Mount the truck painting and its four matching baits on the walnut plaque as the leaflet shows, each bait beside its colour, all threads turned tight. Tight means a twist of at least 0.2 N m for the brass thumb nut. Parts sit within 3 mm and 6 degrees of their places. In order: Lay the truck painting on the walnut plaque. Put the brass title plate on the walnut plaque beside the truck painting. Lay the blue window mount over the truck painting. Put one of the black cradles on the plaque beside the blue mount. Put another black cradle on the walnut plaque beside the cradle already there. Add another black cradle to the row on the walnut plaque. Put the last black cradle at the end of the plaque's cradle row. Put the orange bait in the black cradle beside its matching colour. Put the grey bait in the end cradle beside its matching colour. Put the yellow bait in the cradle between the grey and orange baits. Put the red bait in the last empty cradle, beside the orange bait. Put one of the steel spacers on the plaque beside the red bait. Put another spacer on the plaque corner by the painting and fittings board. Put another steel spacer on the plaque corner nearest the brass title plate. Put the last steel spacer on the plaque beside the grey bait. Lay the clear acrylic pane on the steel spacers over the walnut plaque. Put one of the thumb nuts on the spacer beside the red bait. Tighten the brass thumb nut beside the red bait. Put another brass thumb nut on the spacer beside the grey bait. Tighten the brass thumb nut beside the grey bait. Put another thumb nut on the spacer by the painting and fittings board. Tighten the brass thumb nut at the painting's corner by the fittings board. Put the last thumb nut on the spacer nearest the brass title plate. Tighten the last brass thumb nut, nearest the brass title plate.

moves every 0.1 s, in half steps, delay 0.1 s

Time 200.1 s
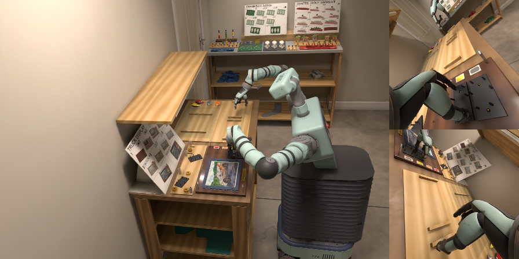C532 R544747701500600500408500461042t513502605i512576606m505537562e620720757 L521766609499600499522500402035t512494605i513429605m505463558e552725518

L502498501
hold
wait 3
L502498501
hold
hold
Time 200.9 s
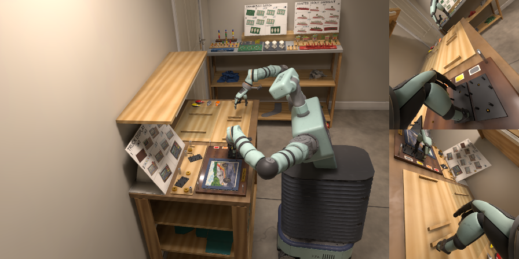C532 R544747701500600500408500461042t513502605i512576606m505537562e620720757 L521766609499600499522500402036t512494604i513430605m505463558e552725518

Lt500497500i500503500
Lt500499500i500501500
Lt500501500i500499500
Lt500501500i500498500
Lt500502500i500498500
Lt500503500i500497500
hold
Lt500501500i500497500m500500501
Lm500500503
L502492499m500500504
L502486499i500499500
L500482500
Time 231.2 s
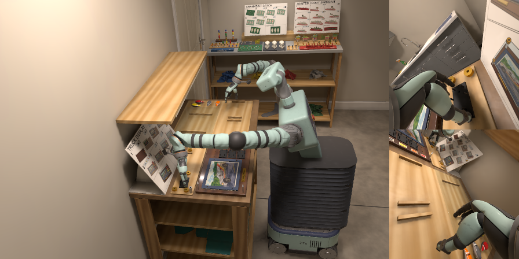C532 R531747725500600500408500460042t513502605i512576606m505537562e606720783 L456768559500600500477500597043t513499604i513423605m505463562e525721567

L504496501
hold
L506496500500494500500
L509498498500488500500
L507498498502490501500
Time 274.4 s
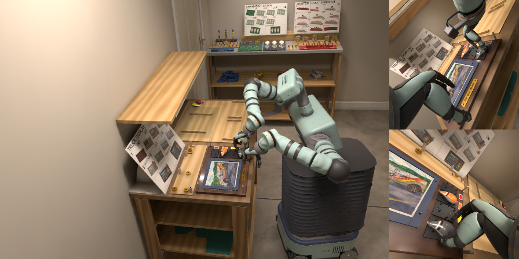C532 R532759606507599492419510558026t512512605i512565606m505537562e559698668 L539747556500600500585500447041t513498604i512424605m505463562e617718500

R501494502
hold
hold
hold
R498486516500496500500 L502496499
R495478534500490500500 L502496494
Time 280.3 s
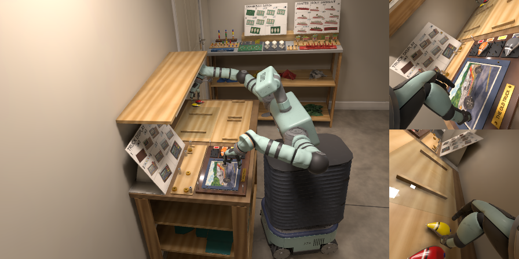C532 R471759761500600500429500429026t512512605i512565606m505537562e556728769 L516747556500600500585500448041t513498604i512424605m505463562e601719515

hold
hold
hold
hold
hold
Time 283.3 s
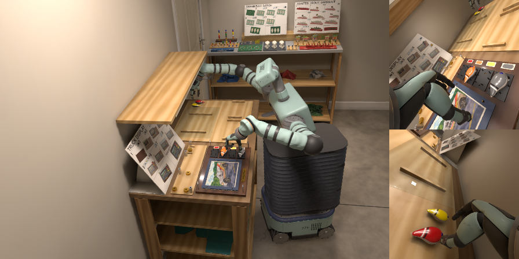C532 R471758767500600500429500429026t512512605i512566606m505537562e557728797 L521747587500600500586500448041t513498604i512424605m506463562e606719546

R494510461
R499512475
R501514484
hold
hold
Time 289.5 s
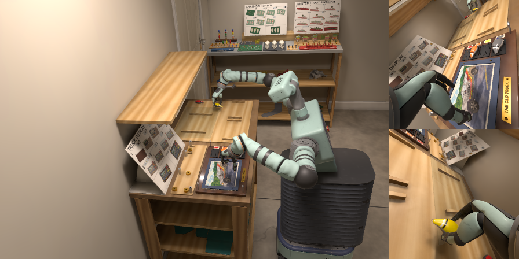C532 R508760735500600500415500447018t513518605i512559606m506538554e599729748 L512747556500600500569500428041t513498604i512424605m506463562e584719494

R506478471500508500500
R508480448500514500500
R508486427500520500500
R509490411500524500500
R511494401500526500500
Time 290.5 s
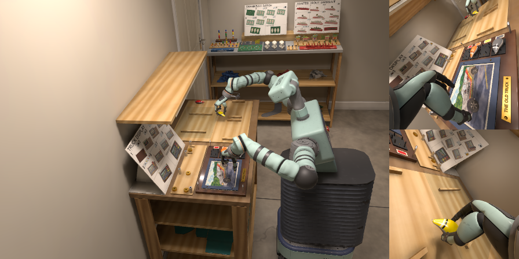C532 R512756694501600501401501484018t513518605i512559606m506538554e591721743 L512747556500600500569500428041t513498604i512424605m505463562e584719494

R512496399498528499500e437470451
R512496399498528499500t500508498i502492498
R512496399500528500500
R512498399500526500500
R512496399500526500500
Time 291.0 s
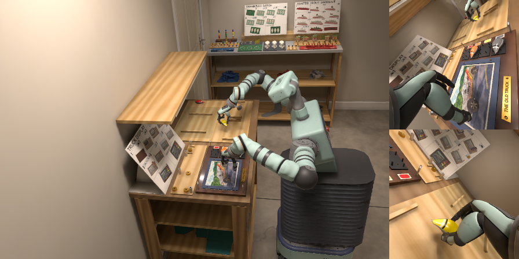C532 R515756665501600500401501511018t513517605i513558605m506538554e574712726 L512747555500600500569500428041t513498604i512424605m505463562e584719494

R512496399500528500500
R514496400498528499500
R514496400498528501500
R513496402499528502500
R512496406500526500500
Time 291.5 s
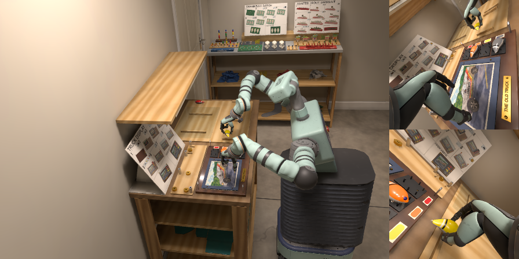C532 R518756637502600500407502537018t513517605i513558605m506538554e563699695 L512747555500600500569500428041t513498604i512424605m505463562e584719494

R511496412498524499500
R510498422498520501500
R511502432499518502500
R509504446499516502500
R506506456500512500500
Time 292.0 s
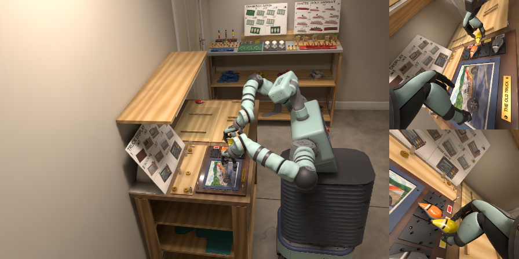C532 R520757614502600500417502556018t513517605i513558605m506538554e564696669 L512747555500600500569500428041t513498604i512424605m505463562e584719494

R504510470498508499500
R504512485
R504506495499502502500
hold
hold
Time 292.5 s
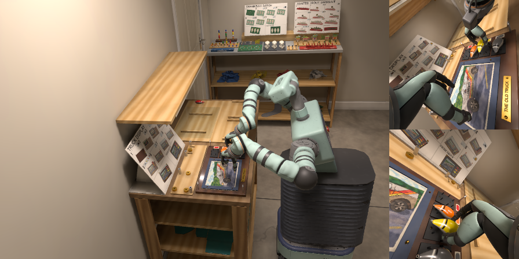C532 R520759608502600500420502561018t513517605i513558605m506538554e564697662 L512747555500600500569500428041t513498604i512424605m505463562e584719494

hold
hold
R501502504498498493500
R500504506496496486500
R500506506497498489500
R501508502
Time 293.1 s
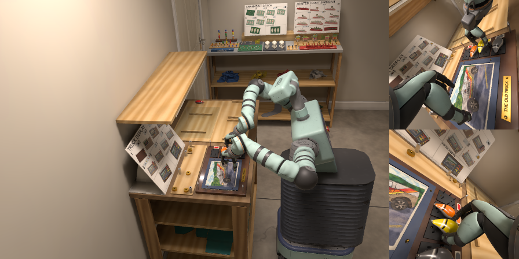C532 R520760608508600498420508559018t513517605i513558605m506538554e562699664 L512747555500600500569500428041t513498604i512424605m506463562e584719494

R504512501
R504514501
R502510501
R501506502
R501504502i500494499
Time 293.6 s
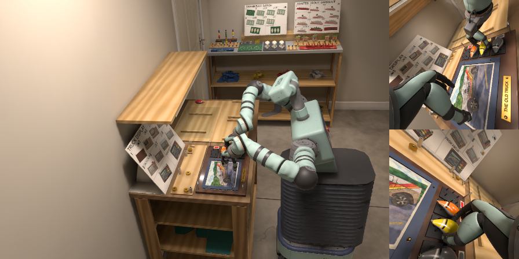C532 R520764608509600498420508559018t513517605i513558605m506538554e561701664 L512747555500600500569500428041t513498604i512424605m505463562e584719494

Rt500507499i500495499
Rt501507499
Rt501507499i501494499
hold
Ri501493499
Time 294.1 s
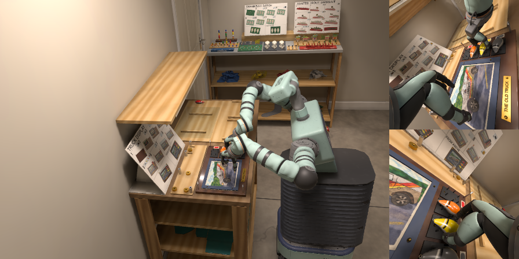C532 R520765608509600498420508559017t513518604i512558605m506538554e561701664 L512747555500600500569500428041t513498604i512424605m505463562e584719494

R502496501496496499500
R502498501492492500500
R502498501492494500500e488516521
hold
hold
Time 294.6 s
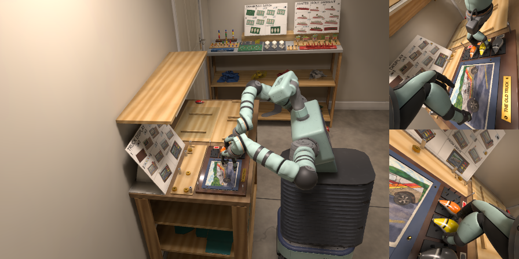C532 R520765608509599494418511556017t513518604i512559606m506538554e559703668 L512747556500600500569500428041t513498604i512424605m505463562e584719494

hold
R502500499499494496500
R502502499498490491500
hold
hold
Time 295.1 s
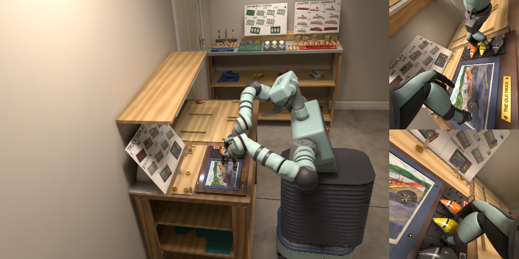C532 R520765608513599494416515552017t513518604i512559606m506538554e559704669 L512747556500600500569500428041t513498604i512424605m506463562e584719494

hold
hold
hold
R502498501500500500500
hold
hold
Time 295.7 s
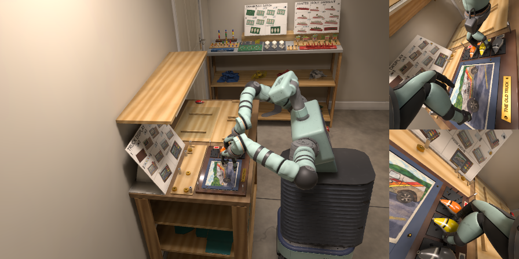C532 R520765608513599494416515552017t513518604i512559606m506538554e559704669 L512747555500600500569500428041t513498604i512424605m505463562e584720494

hold
R502496501
hold
R502498501
Rt499507499
hold
Rt500503499i501496499
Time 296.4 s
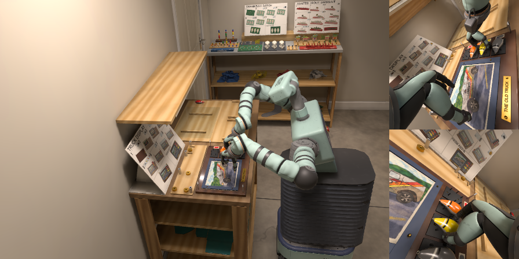C532 R520765608513599494416515552017t513518605i512559606m506538554e559704669 L512747555500600500569500428041t513498604i512424605m505463562e584719494

Rt501500500i500499500
Rt500499500i500501500
Rt500499500i500502500
Rt500498500i500503500
Rt500497500i500503500
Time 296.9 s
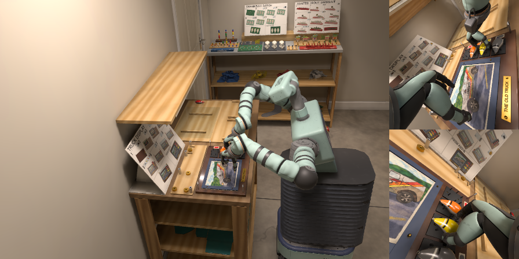C532 R520765608513599494416515552020t513517605i512560606m506538554e559704669 L512747555500600500569500428041t513498604i512424605m505463562e584719494

Rt500495500i501508500m500499503
Rt500497500m500500505
Ri502508500m500500505
Ri502508500m500500505
Ri501508500
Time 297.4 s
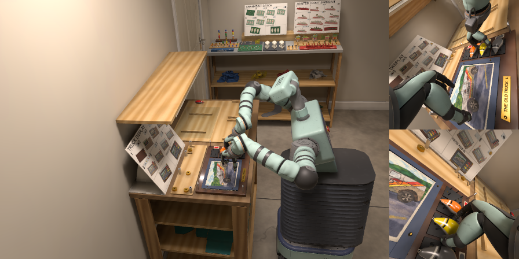C532 R521765608513599494416515552024t513513605i512563605m506537559e559704669 L513747555500600500569500428041t513498604i512424605m505463562e584719494

Ri501509500
R498496501
R498490499i501509500
R499482498i501509500
R500476500i501508500
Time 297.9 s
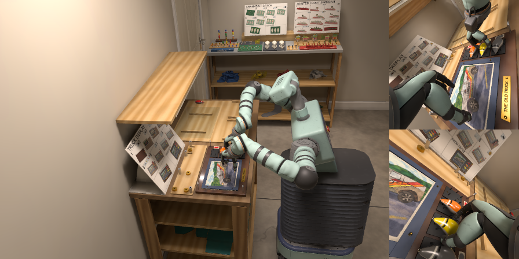C532 R521763608513599494416515552026t513513605i513566605m506537562e559703668 L513747555500600500569500428041t513498604i512424605m505463562e584719494

R502476501500498500500
R504480501i500497500
R504486501i499494500
hold
hold
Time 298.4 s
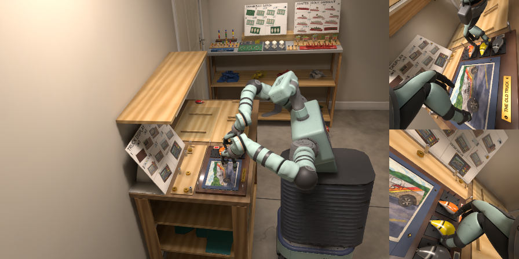C532 R520759608514599494416515552027t513512605i513568605m506537562e560701668 L512747555500600500569500428041t513498604i512424605m505463562e584719494

hold
hold
R495486503499500498500
R484476504495502495500
R469476506490502491500
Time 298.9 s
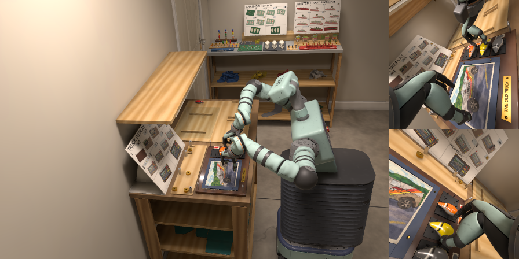C532 R518757608516598492416518552026t513512605i513566605m506537562e560701668 L512747555500600500569500428041t513498604i512424605m505463562e584719494

R456480508489500488500
R452490509491500487500
R456502508491500487500
R473514507
R491522504498500499500
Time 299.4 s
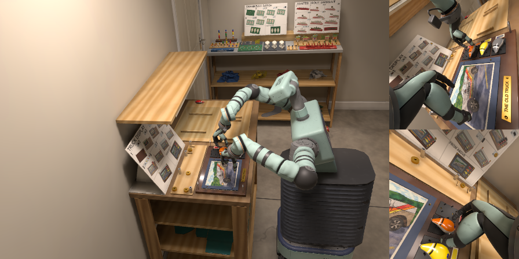C532 R507756609527595484419531550026t513512605i513566605m506537562e556708668 L512747555500600500569500428041t513498604i512424605m505463562e584720494

R501518502
R503512503
R506506502
R508500500
R508498500
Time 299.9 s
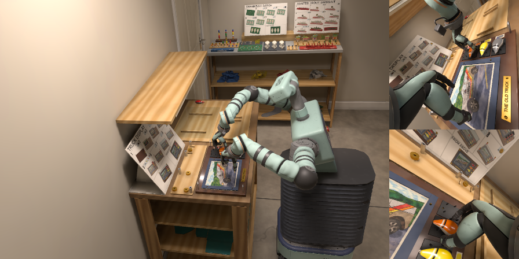C532 R507760609526595484419531550026t513512605i513566605m506537562e556710668 L512747555500600500569500428041t513498604i512424605m505463562e584719494

R508496500
R508496500
R508496500
R508496500
R508498500
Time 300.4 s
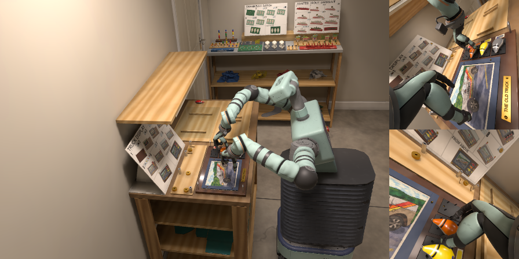C532 R509760609526595484419531550026t513512605i513566605m506537562e556709669 L512747555500600500569500428041t513498604i512424605m505463562e584719494

R508498502
R508496502
R508496500
R508498500
hold
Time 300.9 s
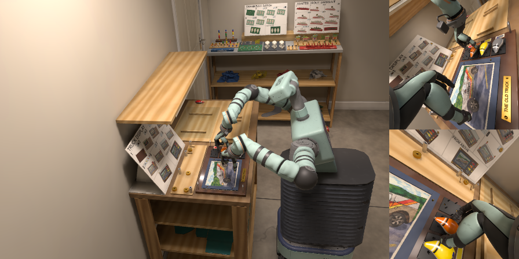C532 R510760609526595484419531550026t513512605i513566605m506537562e556709669 L512747555500600500569500428041t513498604i512424605m505463562e584719494

R503494503
R501486502i500499500
R501478502501500502500
R507474504506500510500
R512476503508500515500
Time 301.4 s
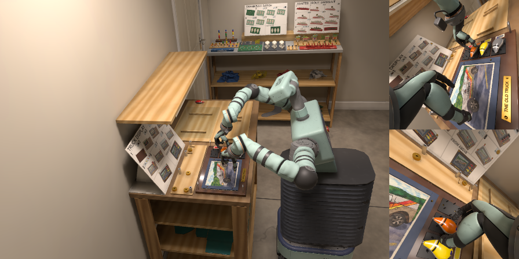C532 R510757609523596486418527551026t513512605i513566605m506537562e557706669 L512747555500600500569500428041t513498604i512424605m506463562e584719494

R514480502508500515500
R514482502507500512500
R512486503506500510500
R508488502505500505500
R505492504503500503500
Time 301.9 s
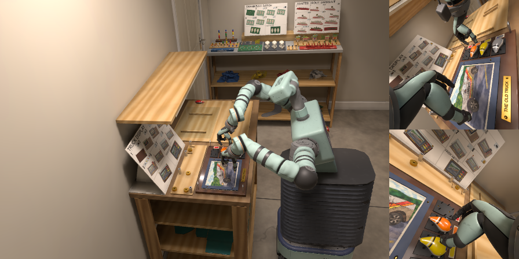C532 R513753609513599492416515552026t513512605i513566605m506537562e560701668 L512747555500600500569500428041t513498604i512424605m505463562e584719494

hold
hold
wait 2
B501497502
B503488507
B506477514
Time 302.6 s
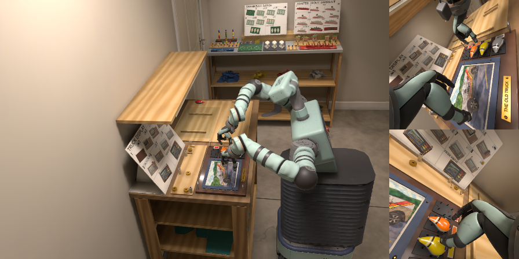C532 R513753609512599493416514552026t513512605i513566605m506537562e560701670 L513747555500600501569501428041t513498604i512424605m505463562e585719496

B510465521
R502496509 B513455527
B515448531
B516443534
B517441535
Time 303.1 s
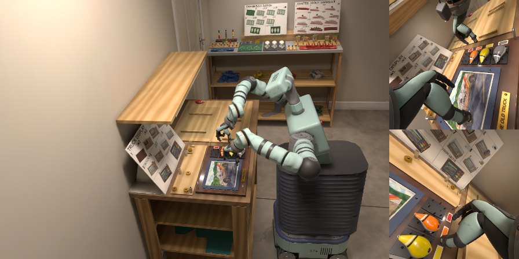C532 R511753621513599494411514543026t513512605i513566605m506537562e551701687 L517747567500600500576500435041t513498604i512424605m505463562e595719516

B517442535
B516445533
B515451529
B512459525
B509469519
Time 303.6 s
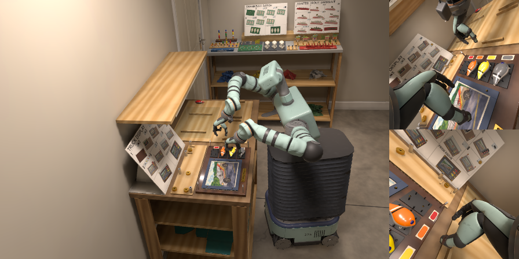C532 R508753635514599496406514532026t513512605i513566605m506537562e540701704 L520747583500600500584500445041t513498604i512424605m505463562e604720540

B505481511
hold
hold
hold
hold
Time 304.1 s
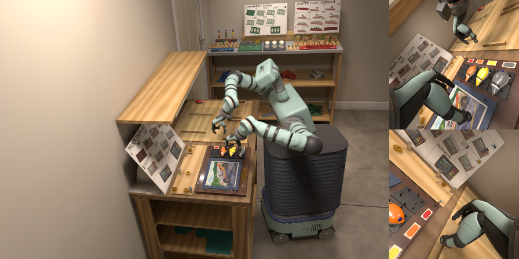C532 R507753638514599496405514529026t513512605i513566605m506537562e538701707 L521747585500600500585500448041t513498604i512424605m506463562e605719544

hold
hold
hold
hold
R499488516500496500500t500498500i500502500
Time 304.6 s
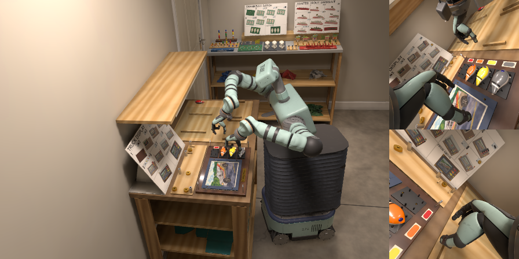C532 R507753638514599496405514529026t513512605i513566605m506537562e538701707 L520747586500600500585500447041t513498604i512424605m505463562e605719544

R494480536499492502500
R489482561499486502500i500502500
R485490583499478502500
R481498596499474502500
R479502604499474502500
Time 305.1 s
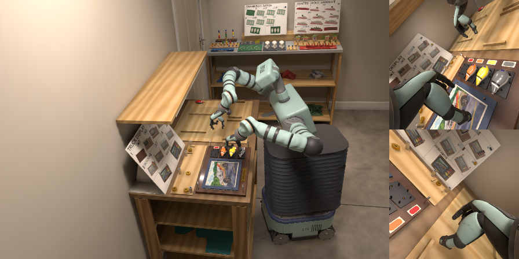C532 R504750653512599497402512516029t513511605i513568605m506537562e534700728 L520747586500600500585500447041t513498604i512424605m505463562e605719544

R478504606499472502500
R478504606499472502500
R478504606499472502500
R478504606499472502500
R478506606499474502500
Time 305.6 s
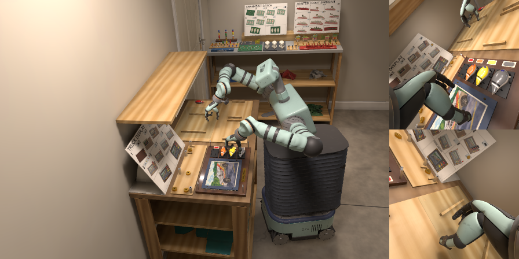C532 R497752682510600499401510488029t513511605i513568605m506537562e535711762 L520747585500600500585500448041t513498604i512424605m505463562e605720544

R478506606499474504500
R480504607499472504500
R480504607499472502500
R478504606499472502500
R478504606501472504500
